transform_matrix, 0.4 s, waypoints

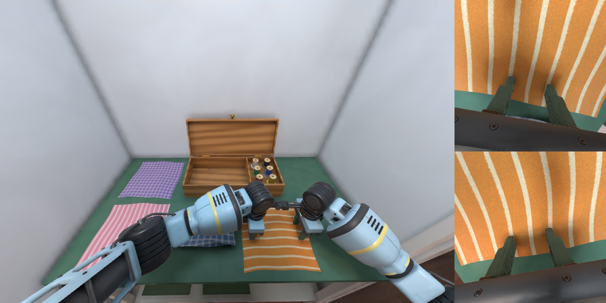R 425 -275 16, -1 0 -100, 100 1 -1, 46. L 426 -93 18, 0 0 -100, -100 0 0, 47. Base. Head 0 38. Camera 151 0 610, 79 0 -62, 0 -100 0
right matrix: -0.008 1.000 -0.007 0.425 1.000 0.008 0.003 -0.275 0.003 -0.007 -1.000 0.016; gripper: 0.046
left matrix: 0.000 -1.000 0.004 0.426 -1.000 0.000 0.003 -0.093 -0.003 -0.004 -1.000 0.018; gripper: 0.047
base: 0.000 0.000 0.000
head: -0.002 0.663

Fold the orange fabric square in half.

right matrix: -0.008 1.000 -0.006 0.425 1.000 0.008 0.003 -0.274 0.003 -0.006 -1.000 0.011
left matrix: 0.001 -1.000 0.004 0.425 -1.000 -0.001 0.004 -0.093 -0.004 -0.004 -1.000 0.012
head: -0.004 0.663
